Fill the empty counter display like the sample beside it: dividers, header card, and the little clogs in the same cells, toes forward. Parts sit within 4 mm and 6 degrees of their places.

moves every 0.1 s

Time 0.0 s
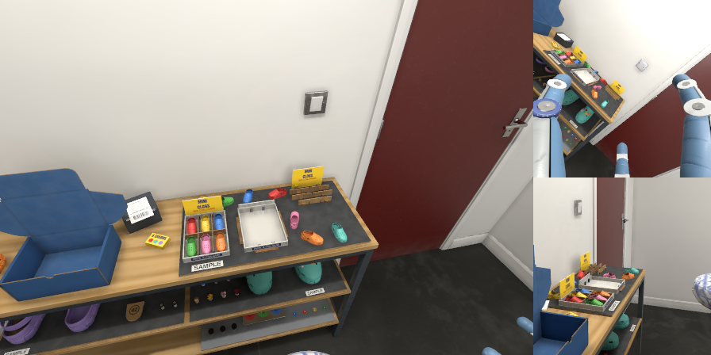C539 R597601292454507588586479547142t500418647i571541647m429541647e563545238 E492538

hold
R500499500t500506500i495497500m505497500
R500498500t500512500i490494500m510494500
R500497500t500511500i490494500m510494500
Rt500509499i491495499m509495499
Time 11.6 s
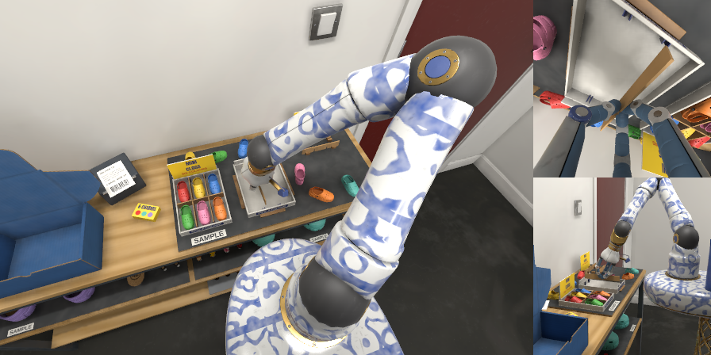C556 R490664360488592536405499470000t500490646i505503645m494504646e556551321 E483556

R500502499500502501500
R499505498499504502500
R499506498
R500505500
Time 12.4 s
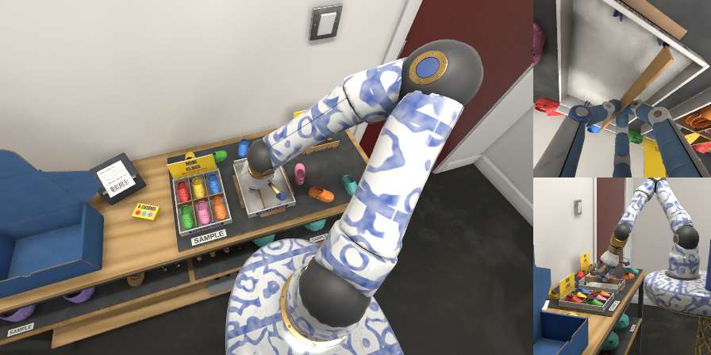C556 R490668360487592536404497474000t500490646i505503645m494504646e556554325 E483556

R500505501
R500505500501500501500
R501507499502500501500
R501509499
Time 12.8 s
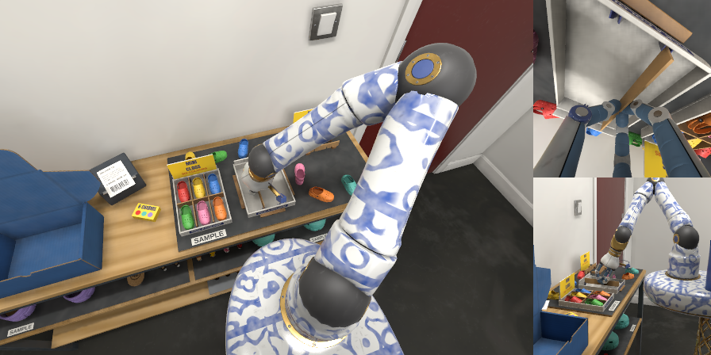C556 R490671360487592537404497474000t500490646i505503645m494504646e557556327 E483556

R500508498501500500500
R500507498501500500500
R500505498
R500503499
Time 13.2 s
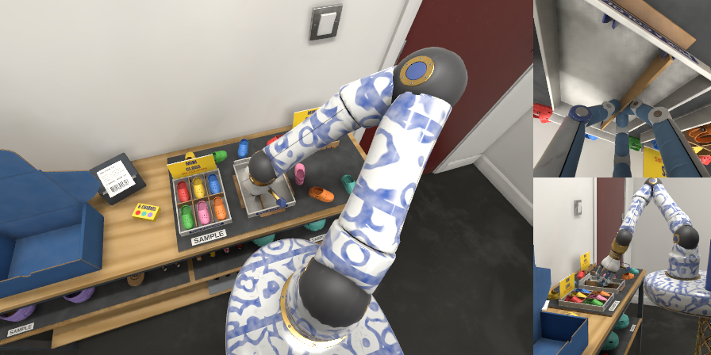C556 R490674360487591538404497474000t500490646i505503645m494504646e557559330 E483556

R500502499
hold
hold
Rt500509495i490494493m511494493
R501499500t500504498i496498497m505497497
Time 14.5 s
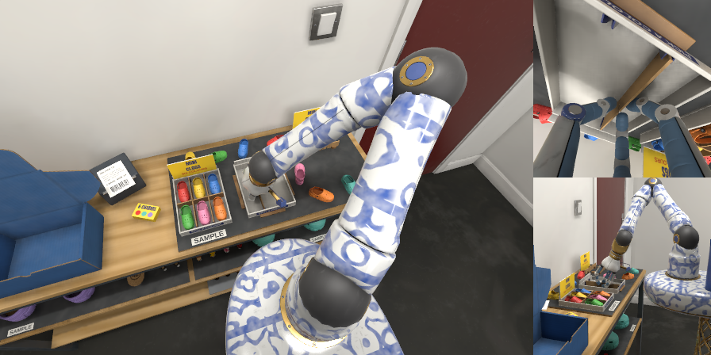C556 R490674360487591538404497473016t500483647i513508646m486508646e557560330 E483556

Ri502501500
R500499500
R500498500i501500500
R500496500
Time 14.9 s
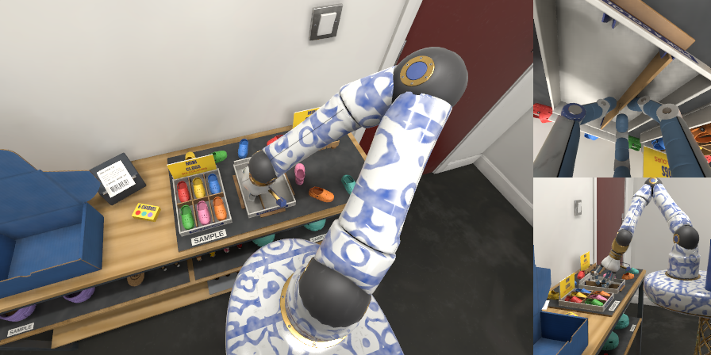C556 R490674360487591538404497473018t500482647i514508646m485508646e557559330 E483556

R500495500
R500492500
R500488500t500499499i501501500m499501500
R503485502500503501500
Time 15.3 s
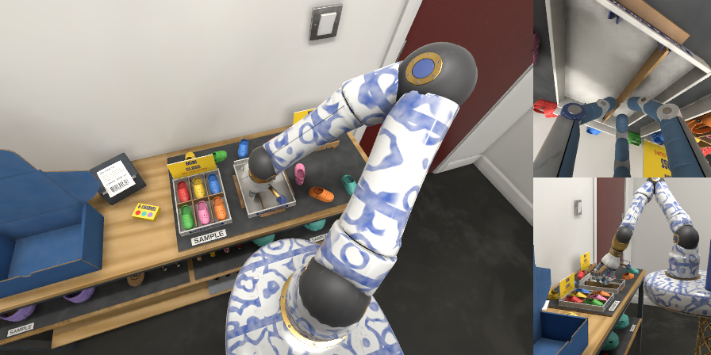C556 R490670360487591538404497474019t500482646i515509646m485509646e556556327 E483556

R507483507500506502500t500499500i501501500
R515482517500512505500
R523483527500518507500e517493482
R530485534500524509500e519499486
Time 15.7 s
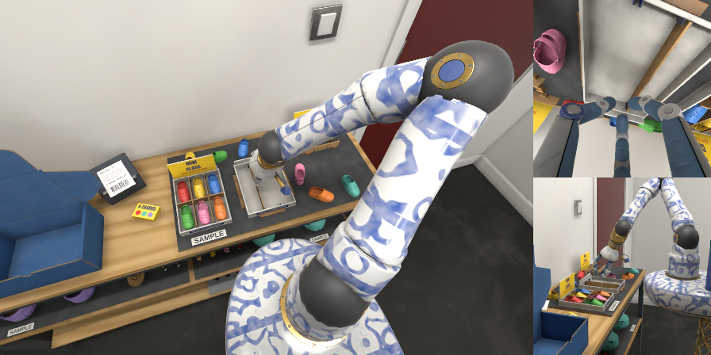C556 R497663368487590541401489494021t500481647i516509646m484509646e560551319 E483556

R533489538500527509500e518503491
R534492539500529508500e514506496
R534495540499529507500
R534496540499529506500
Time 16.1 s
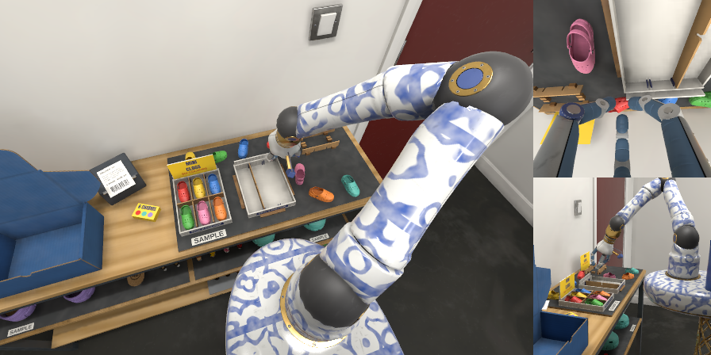C556 R511659385494590543409478534021t500481647i516509646m484509646e566553317 E483556

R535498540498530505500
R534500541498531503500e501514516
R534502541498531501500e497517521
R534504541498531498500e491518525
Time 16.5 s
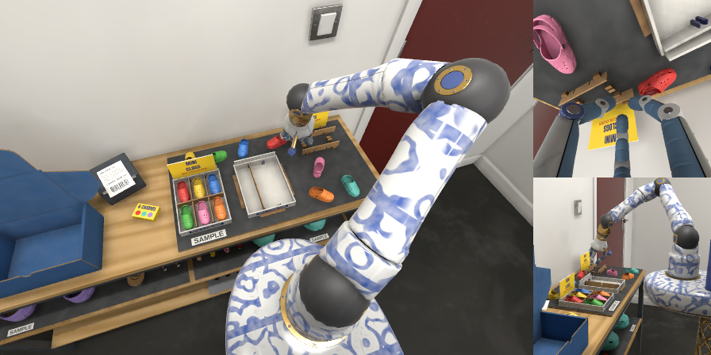C556 R526660401509592539433477570021t500481647i516509646m484509646e567559323 E483556

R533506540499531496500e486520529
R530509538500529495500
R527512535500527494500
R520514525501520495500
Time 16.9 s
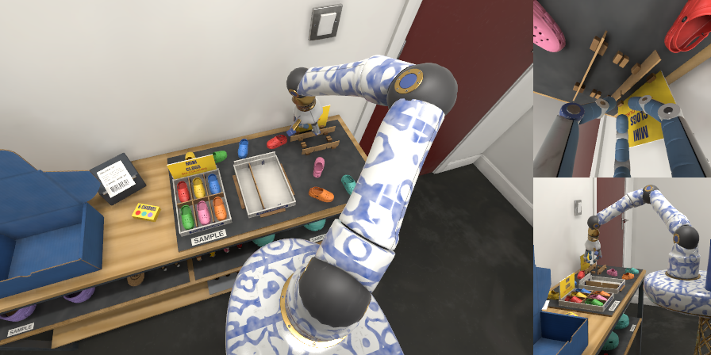C556 R539664416528591529465481592021t500481647i516509646m484509646e561568335 E483556

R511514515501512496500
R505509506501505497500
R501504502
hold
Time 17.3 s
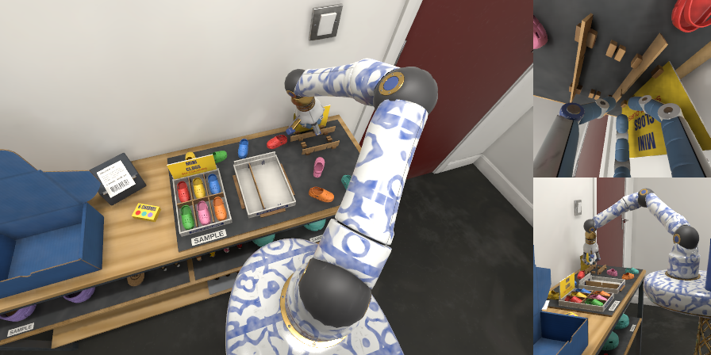C556 R541668419533590528471482594021t500481647i516509646m484509646e558573339 E483556

R500500500
hold
R499504500
R499509500
R499512500
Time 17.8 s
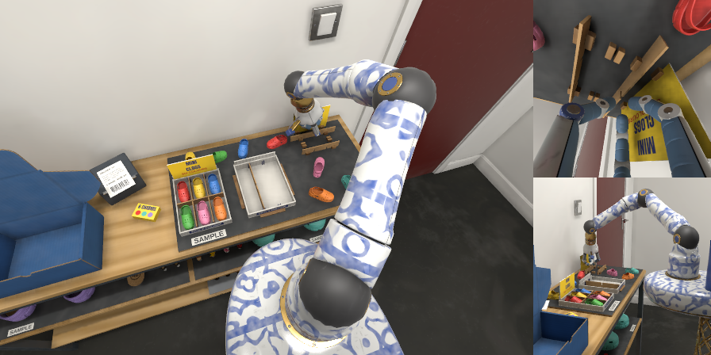C556 R541669419533590528471481594021t500481647i516509646m484509646e558574340 E483556

R500513500t500502500i499499500m501499500
R500512499t500505500i496498500m504498500e503509504
R500510500t500505500
R500506500t500505500i496498500m504498500
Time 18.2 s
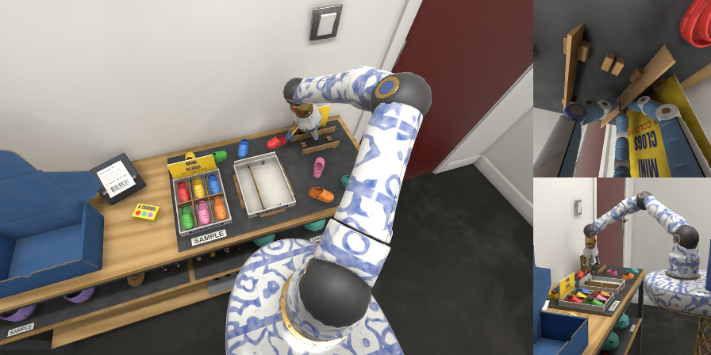C556 R541674419533590528471482594014t500485647i513508647m487508646e558577342 E483556

Rt500505500i496497500m504497500
Rt500505500i496497500m504497500
Rt500505500i496497500m504497500
Rt500500499i495497500m505497500
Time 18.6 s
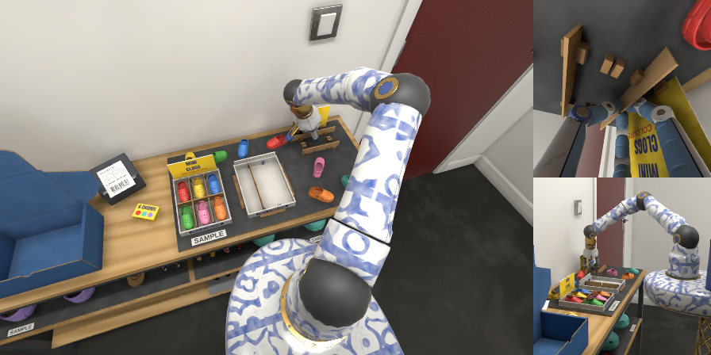C556 R541675419533590528471481594006t500490647i509505647m490506647e558577342 E483556

Rt500499499i499500499m505496499
Ri500500499m506496499
R501496500t500507497i495497497m504497497
R500489500t500511496i489494494m509494493
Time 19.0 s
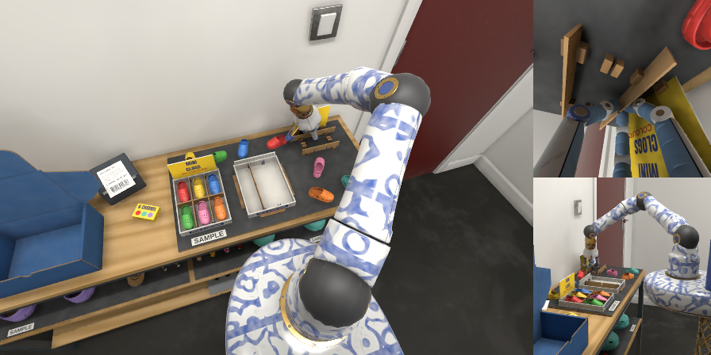C556 R541675419533590528471481594003t500488647i508505646m494504647e558577341 E483556

R499482499500499501500t500514494i485491491m513492490
R498478497500497501500
R493475487500490502500i487492492
R485474476500480503500e516473473
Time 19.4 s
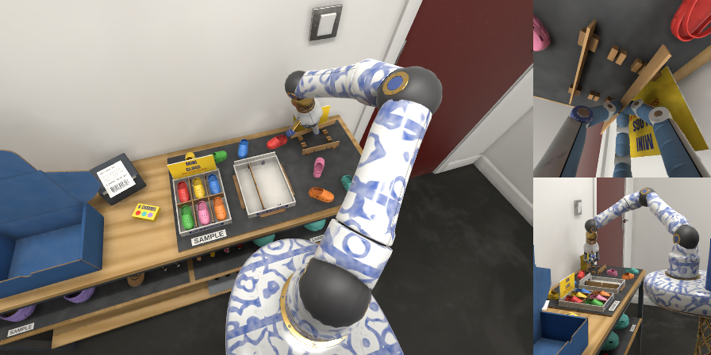C556 R540666417530591530465481592000t500491647i506504646m494505646e560570337 E483556

R478478465500471504500
R473484458500465504500
R469489454501462502500e516474463
R468493452501462499500e513479466
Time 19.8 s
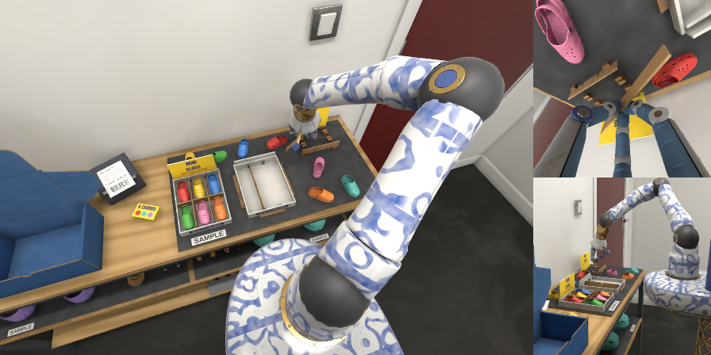C556 R528659401510591541429478566000t500491647i506504646m494505646e567558322 E483556

R468496453501462497500e508483472
R468499453501462495500e504485477
R468501454500462493500e500488483
R468504454499463491500e496491489
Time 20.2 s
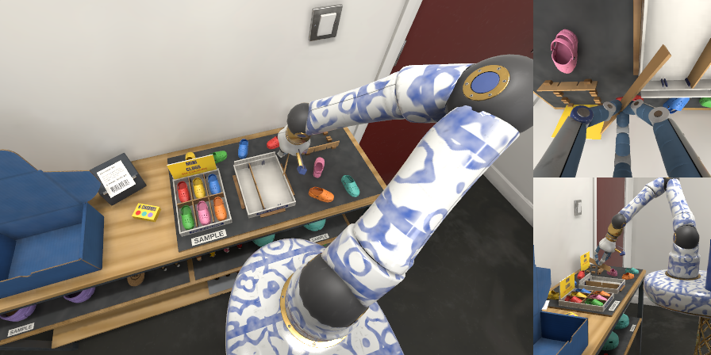C556 R515658382494590544403484520000t500491647i506504646m494505646e568551312 E483556

R469508456498465490500e493494497
R471511460498468490500e492497504
R478514470498476493500
R486515481498485496500
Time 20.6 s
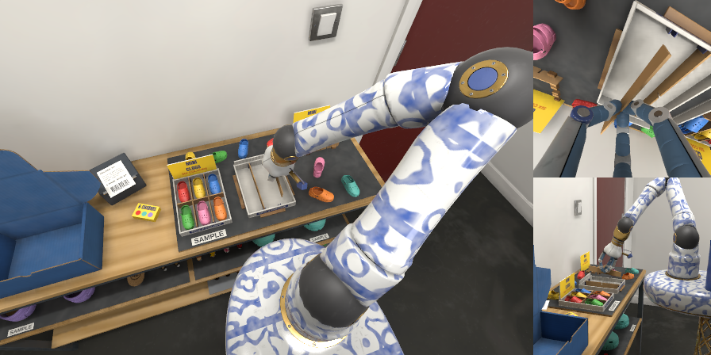C556 R504662365488592538403497477000t500491647i506504646m494505646e565550313 E483556

R494511491499493498500
hold
hold
hold
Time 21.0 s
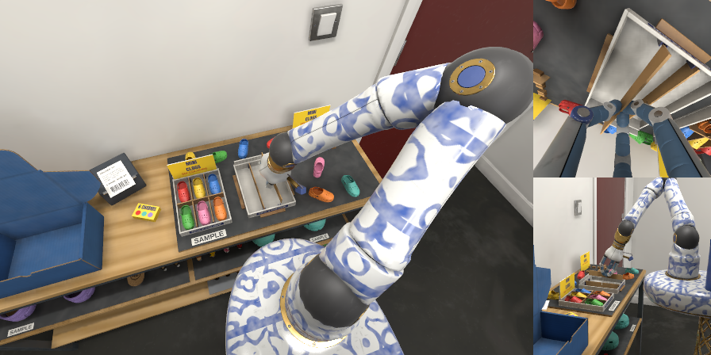C556 R502665363488592537404499471000t500491647i506504646m494505646e564551315 E483556

R500501501497501499500
R499502502495502498500
R499502502495503498500
R500502501495504498500
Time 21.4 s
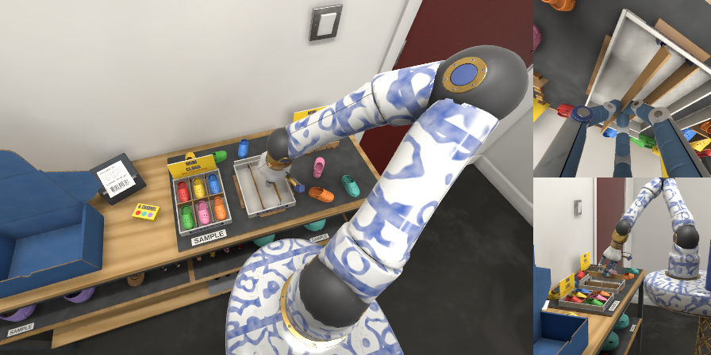C556 R502666363490594532404499473000t500491647i506504646m494505646e563552317 E483556

R500503501
R499504501
R500505501
R500505501
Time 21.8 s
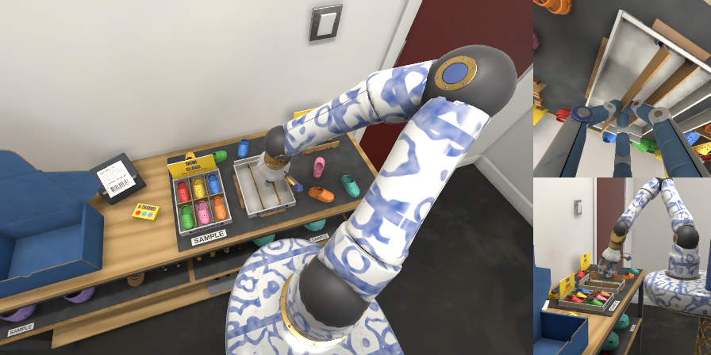C556 R502667364492595530403499475000t500491647i506504646m494505646e562553319 E483556

R499505502
R499505502
R500505501
R500506500501500501500
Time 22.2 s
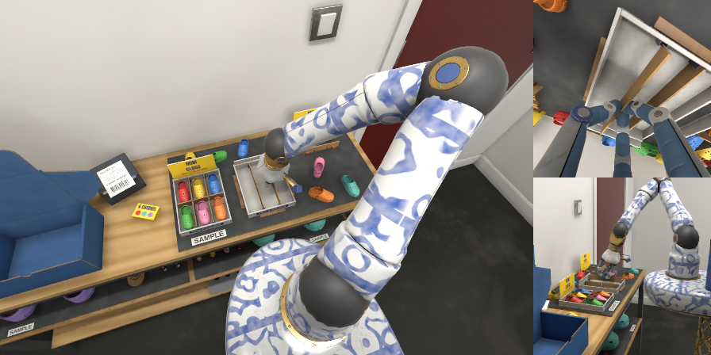C556 R502670364492595530403499475000t500491647i506504646m494505646e562555322 E483556

R500507499502500501500
R501508498
R501508498501500500500
R500507498
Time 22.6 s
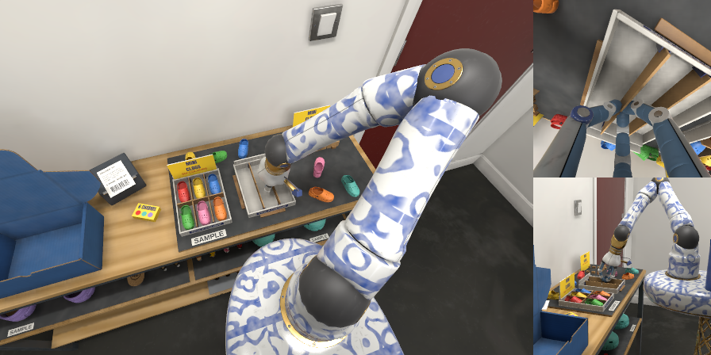C556 R502672364491594532403499475000t500491647i506504646m494505646e562556323 E483556

R500505498
R501503499
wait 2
Rt500509496i491494494m509494494
Rt500503498i497498498m503498498
Rt500499500i501500500m499500500
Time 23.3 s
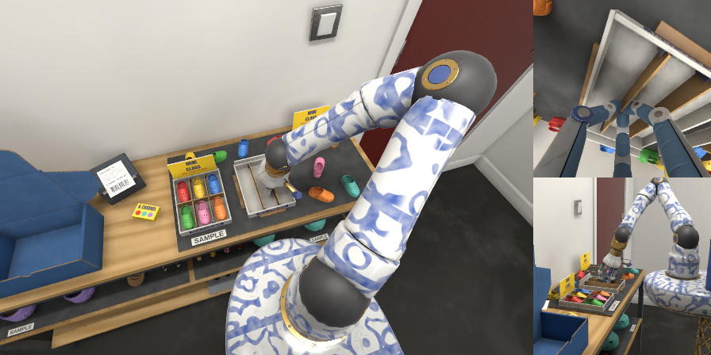C556 R502674363491594532403499475001t500490647i506505646m493505646e563558325 E483556

R500500500t500499500i501500500m499500500
Rt500498500i502501500m499500500
Rt500498500i502501500m498501500
Rt500494500i505502500m494503500
Rt500494499i507503500m492504499
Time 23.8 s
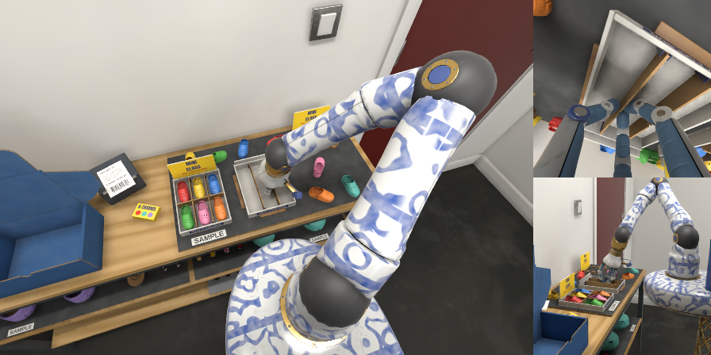C556 R502674363491594532403499475007t500487647i509506646m491507647e563558325 E483556

Rt500496500m494502500
hold
R500499500i502501501
hold
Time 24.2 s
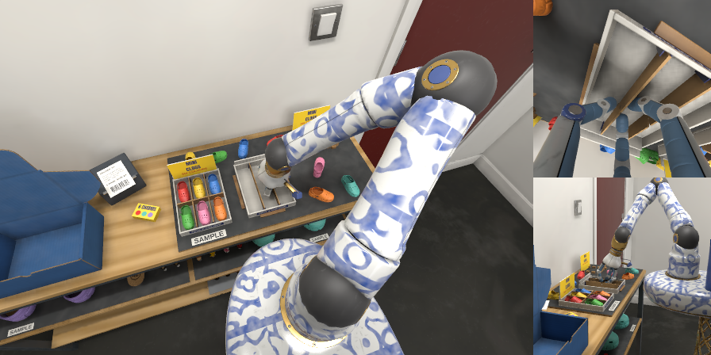C556 R502674363491594532403499475018t500483647i514509646m485509646e563557324 E483556

R500498500
R500496500
R500493500
R500490500
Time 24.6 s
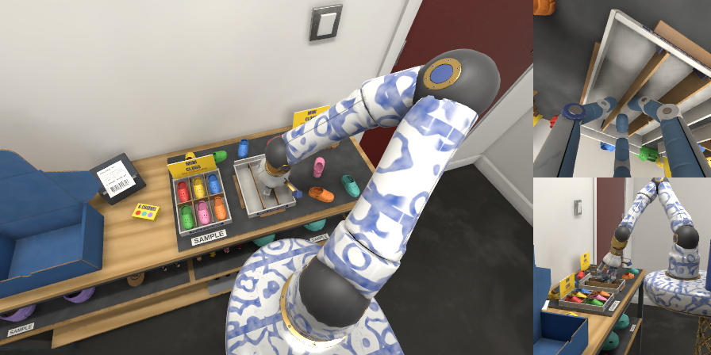C556 R502673363491594532403499475019t500483647i515509647m485509646e562556323 E483556

R501488500t500499500i501500500m499501500
R504484504501504501500
R511481509502510503500
R522481519502521506500e510491480
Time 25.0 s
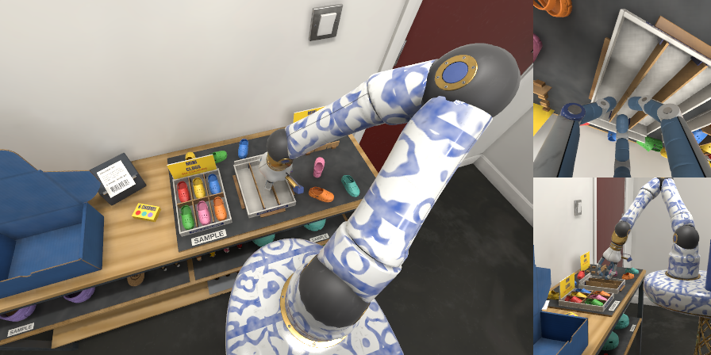C556 R504666365492594534402498482020t500482647i516509647m484509646e562551317 E483556

R533483528502530509500e514496482
R539488534501536510500e516501488
R541492536498538511500e516507495
R542496538495539512500e518514502
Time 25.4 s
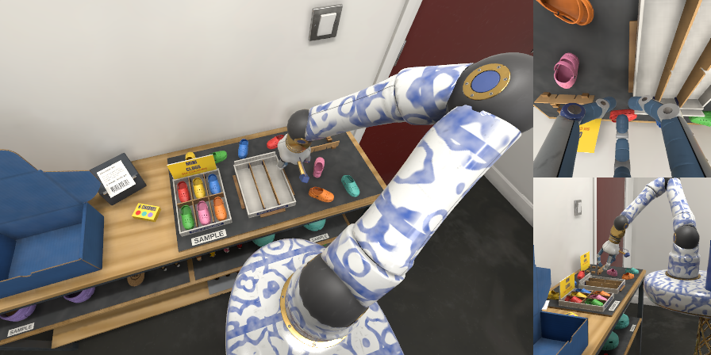C556 R519661378496593537406484529021t500482647i516509647m484510646e568551312 E483556

R542498538491539511500e519520509
R541500537488538509500e516526517
R538503535485536508500e511529524
R536507533483534506500e504532530
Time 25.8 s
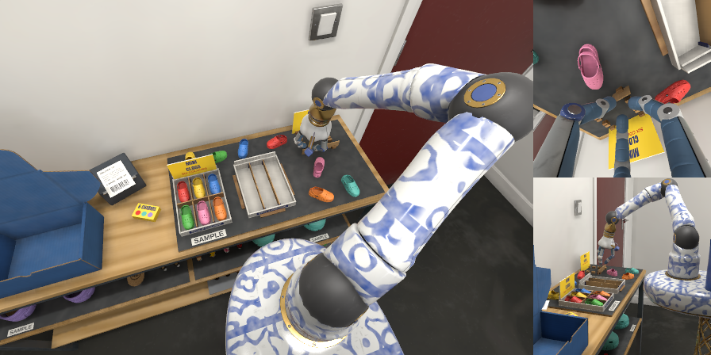C556 R536661393498598522438482576021t500482647i516509647m484510646e576562318 E483556

R532510530483531504500e498533533
R523513522487523501500e495529529
R515513514491515500500
R508509506496508499500
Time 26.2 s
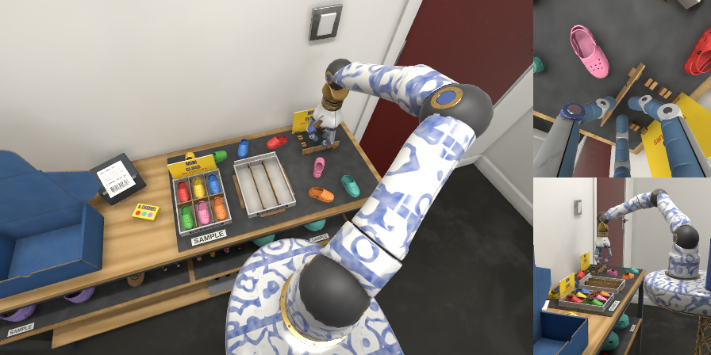C556 R546666402498600501469498595021t500482647i516509647m484510646e575574330 E483556

hold
R500500500
hold
hold
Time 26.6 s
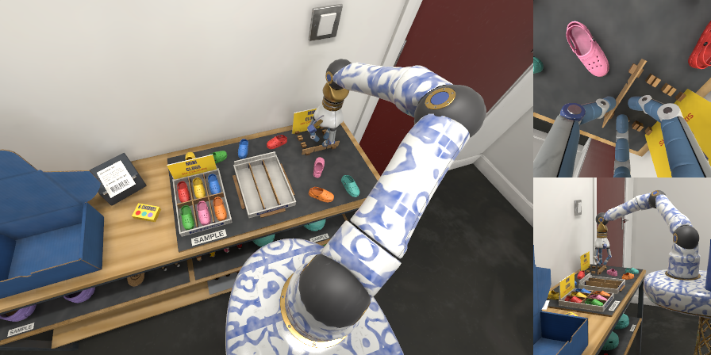C556 R547667403499600501471499596021t500482647i516509647m484510646e574575331 E483556

R500504501
R500509501
R500513500500499500500
R499513500t500504500i497498500m502498500
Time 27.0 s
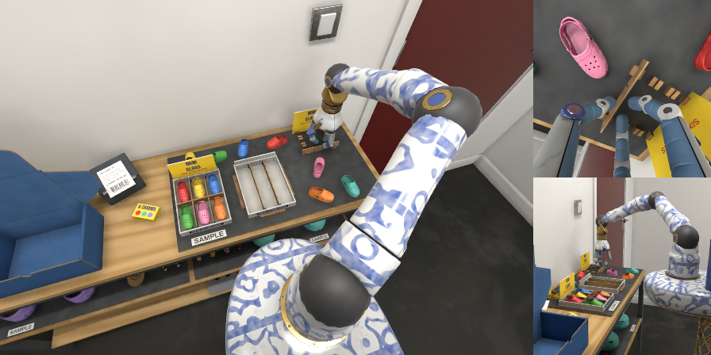C556 R547671403499600501470499595021t500482647i516509647m484510646e574576331 E483556

R500511500t500506500i495497500m504497500
R500509500t500506500
R500505500t500506500i495497500m504498500
Rt500506500i495497500m504498500
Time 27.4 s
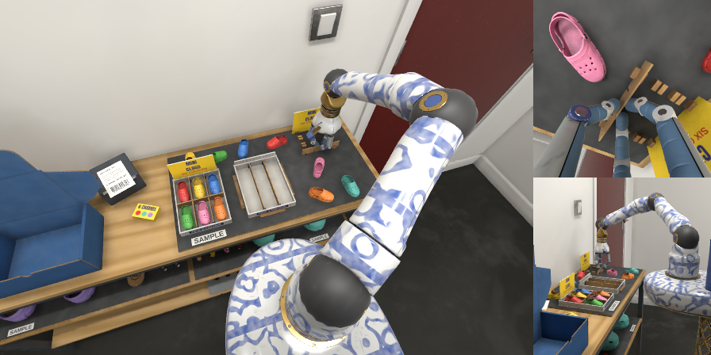C556 R547674403499600501470499595008t500489647i511506647m488507647e574578333 E483556

R500500500t500506500i495497500m504498500
Rt500501499i494496499m505497500
Rt500503498i497498498m501499499
Rt500508496i493495495m506496496
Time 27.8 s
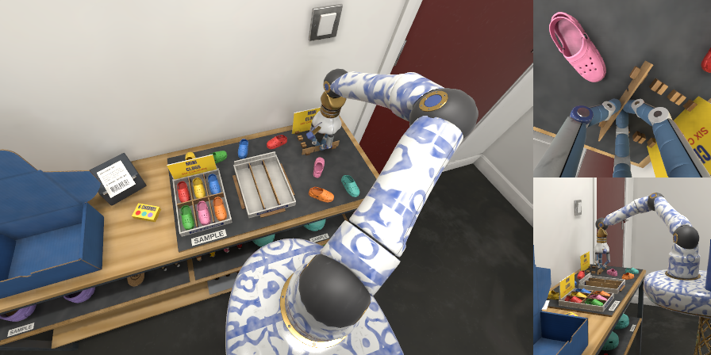C556 R547674403499600501470499595004t500490647i507505647m491506647e574578333 E483556

R500499500t500513494i490493492m509494493
R500494500t500514493i487490491m512492492
R500488500
R499482500501500500500i489490492m510492493
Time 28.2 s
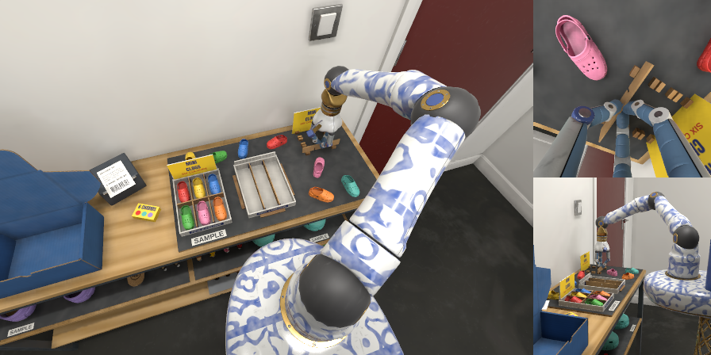C556 R547671403499600501470499595000t500492647i505505646m493505645e574577332 E483556

R497478498502500500500
R489477490507500500500e502476481
R478477481513500500500e501465470
R468480473518500501500e494456464
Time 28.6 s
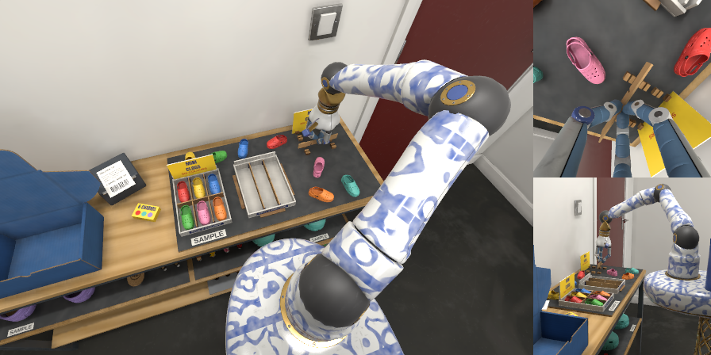C556 R540661398499599515470486594000t500492647i505505646m493505645e574567325 E483556

R461485468519500501500e483453464
R458490465515500501500i490489493m509491494e474457471
R457493464510500502500
R457497465503500501500
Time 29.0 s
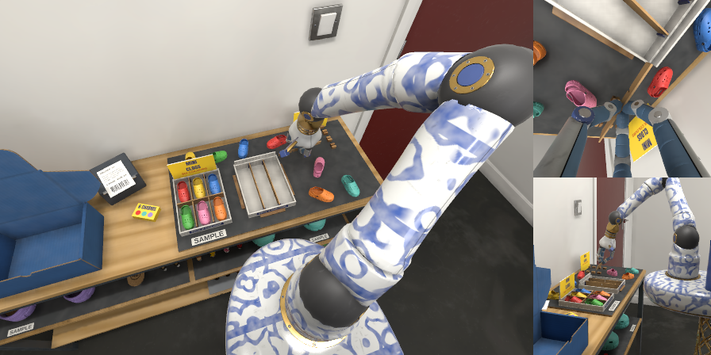C556 R523657384498594534471467590000t500492647i506505646m493505645e564549312 E483556

R458499466497500501500
R458502468491500500500e485497508
R458504469486500500500e493508518
R460508472482500500500
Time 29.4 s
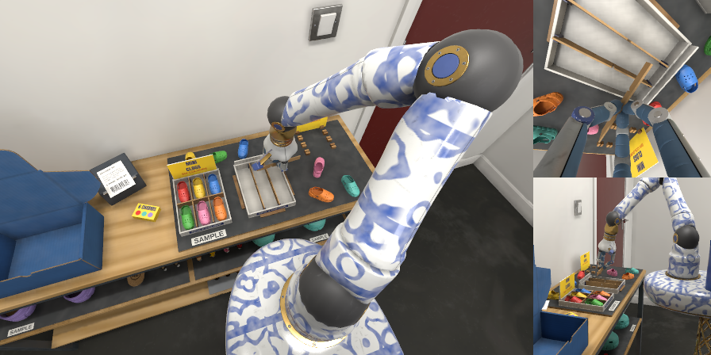C556 R506659370498598521471479594000t500491647i506505646m493505645e555545314 E483556

R465511475480499500500i491489492m508491494
R475513482483499500500
R485513490489500500500
R493509496
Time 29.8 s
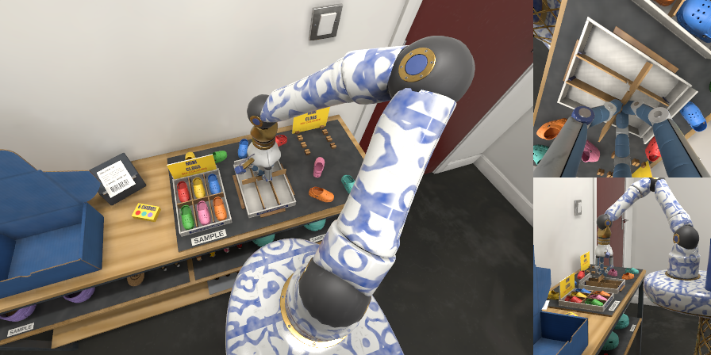C556 R496664363499600501471499596000t500491647i505504646m493505645e553553325 E483556

Ri488492491m511493492
hold
hold
R500501500498500500500
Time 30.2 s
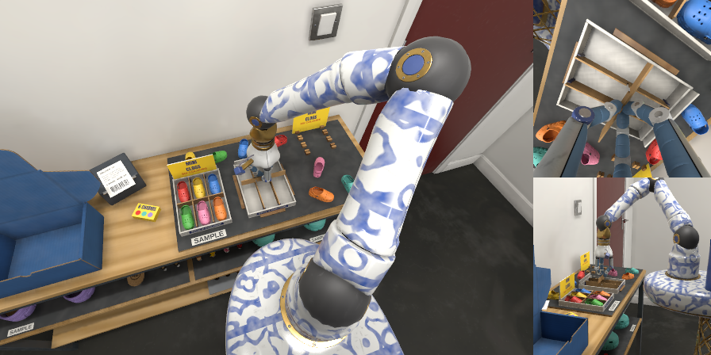C556 R496664363499600501471499596000t500492647i505505646m493505645e553554326 E483556

R500502500496500499500
R500502500495500499500
R500503500496499499500
R500504500
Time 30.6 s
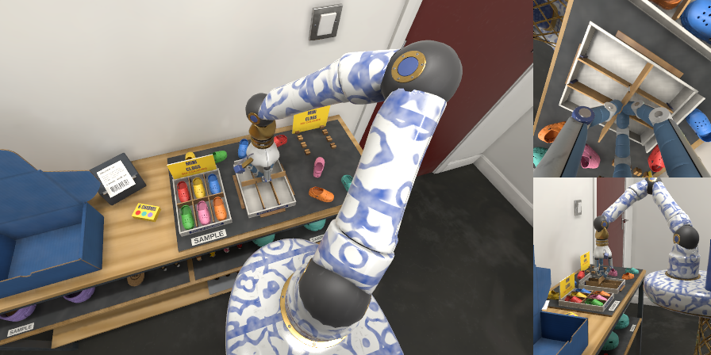C556 R496666363500600494470505595000t500492647i505505646m493505645e553557329 E483556

R500506500499500500500
R500506500
R500506500e502505504
hold
